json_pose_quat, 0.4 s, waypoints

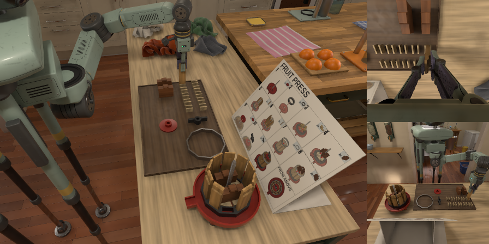R 689 141 118, 0 0 -100, 26 97 0, 11. Base. Camera 301 -699 702, 30 64 -71, 91 -42 0
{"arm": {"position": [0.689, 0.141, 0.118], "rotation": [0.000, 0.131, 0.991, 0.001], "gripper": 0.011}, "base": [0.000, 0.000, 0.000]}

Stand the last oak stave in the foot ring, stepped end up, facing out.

{"arm": {"position": [0.674, 0.107, 0.145], "rotation": [0.001, 0.061, 0.998, 0.001], "gripper": 0.000}}
